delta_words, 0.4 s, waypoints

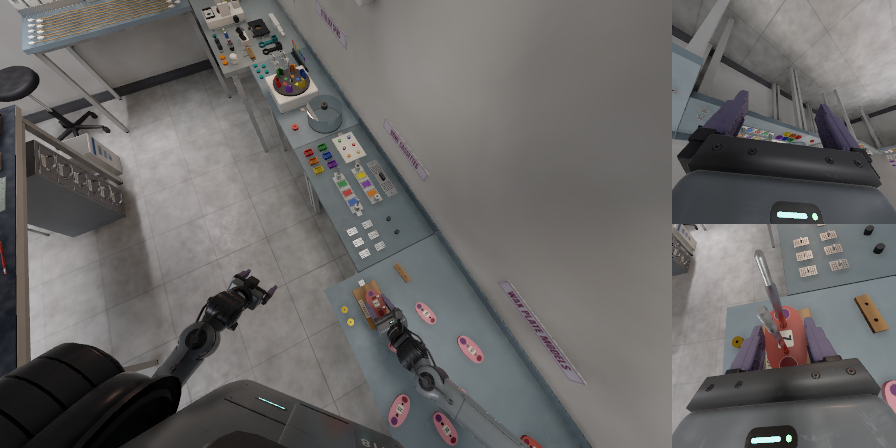R 145 891 42, -35 61 71, 89 0 45, 55. L -254 800 103, 9 90 43, -86 -15 48, 94. Base. Camera 984, 0 93 36, 100 0 0

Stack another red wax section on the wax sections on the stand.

R right 1 down 2 tipaway 0 open 14 L right 0 B500500500
